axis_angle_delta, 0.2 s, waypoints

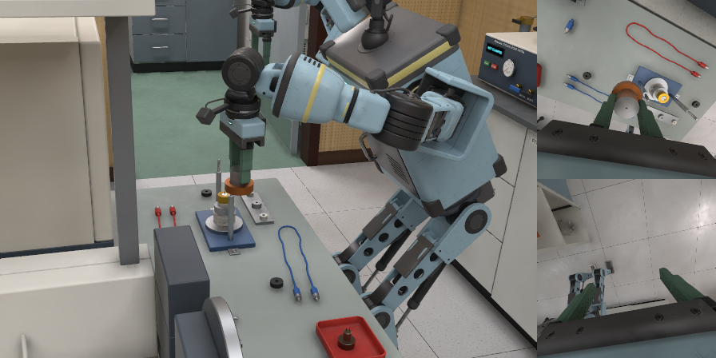R 305 -421 215, 0 0 -100, 0 -100 0, 110. L 583 369 191, 1 0 -100, 15 -99 0, 37. Base. Camera 901 1500 716, -29 -86 -42, -95 30 4

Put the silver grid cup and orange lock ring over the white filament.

right position: 0.0 0.0 0.0
left position: 0.1 -5.6 1.7; rotation: 0.00 0.00 -1.00 4.0; gripper: 2.7
base: 0.0 0.0 0.0
